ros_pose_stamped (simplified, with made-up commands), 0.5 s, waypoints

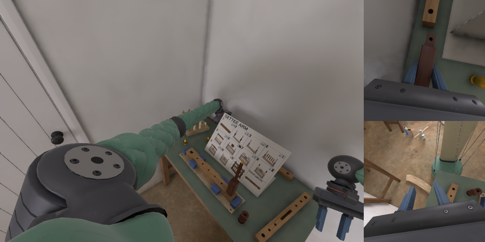R 590 -130 248, -62 -26 -74, -39 92 0, 46. L 970 515 52, 6 -42 -90, -99 12 -12, 34. Base. Camera 126 67 833, 52 59 -62, 74 -67 -1
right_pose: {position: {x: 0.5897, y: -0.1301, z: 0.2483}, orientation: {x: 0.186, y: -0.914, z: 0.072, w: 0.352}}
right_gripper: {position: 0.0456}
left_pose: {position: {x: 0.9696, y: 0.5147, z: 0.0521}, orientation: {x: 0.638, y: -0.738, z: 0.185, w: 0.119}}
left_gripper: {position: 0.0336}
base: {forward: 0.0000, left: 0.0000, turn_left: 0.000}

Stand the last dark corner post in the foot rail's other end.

right_pose: {position: {x: 0.5896, y: -0.1307, z: 0.2481}, orientation: {x: 0.186, y: -0.914, z: 0.072, w: 0.352}}
left_pose: {position: {x: 0.9605, y: 0.5153, z: 0.2357}, orientation: {x: 0.544, y: -0.804, z: 0.238, w: 0.023}}
left_gripper: {position: 0.0235}
